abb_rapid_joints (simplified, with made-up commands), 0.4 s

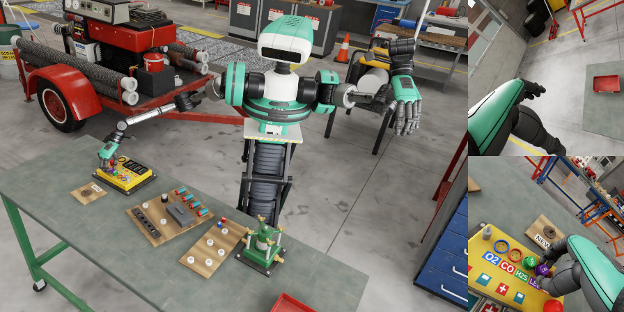R joints -38 46 52 58 83 -46 -42, 142 -774 65, 0 0 -100, 86 -50 0, 20, tips 14 30 124, 24 64 126, 6 65 125, -10 43 56, -22 41 51. L joints 106 39 -51 71 61 -108 27, 537 288 643, 0 0 -100, -99 -12 0, 96, tips 15 12 123, 21 -106 124, 4 -106 125, -13 -107 122, -28 -104 102. Torso joints 442. Base. Camera 1498 -176 1103, -83 0 -55, -5 100 7
T_ROB_R: MoveAbsJ [-38.0,46.0,52.2,58.3,83.3,-46.5,-42.1], v10, fine, tool0;
T_ROB_R: g_MoveTo 19.6;
T_ROB_R: Set_thumb [14.2,29.7,124.3];
T_ROB_R: Set_index [23.7,64.0,125.7];
T_ROB_R: Set_middle [5.7,64.6,125.0];
T_ROB_R: Set_ring [-10.1,42.6,56.3];
T_ROB_R: Set_little [-21.9,41.3,51.2];
T_ROB_L: MoveAbsJ [105.6,39.0,-51.4,70.7,61.3,-108.4,26.9], v10, fine, tool0;
T_ROB_L: g_MoveTo 96.0;
T_ROB_L: Set_thumb [15.1,12.0,123.1];
T_ROB_L: Set_index [21.1,-105.7,124.2];
T_ROB_L: Set_middle [4.0,-106.2,125.3];
T_ROB_L: Set_ring [-12.5,-106.9,121.5];
T_ROB_L: Set_little [-28.1,-104.4,102.2];
Set_torso [442.4];
Set_base [0.0,0.0,0.0];

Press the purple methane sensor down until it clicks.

T_ROB_R: MoveAbsJ [-39.6,46.1,53.5,60.3,82.9,-47.2,-40.5], v30, fine, tool0;
T_ROB_R: g_MoveTo 27.5;
T_ROB_R: Set_thumb [15.2,25.7,124.3];
T_ROB_R: Set_index [23.7,68.2,125.7];
T_ROB_R: Set_middle [5.8,67.6,125.0];
T_ROB_R: Set_ring [-10.0,40.6,64.4];
T_ROB_R: Set_little [-21.8,39.5,55.1];
T_ROB_L: MoveAbsJ [105.6,39.0,-51.4,70.8,61.4,-108.4,26.9], v10, fine, tool0;
Set_base [0.0,0.1,0.0];
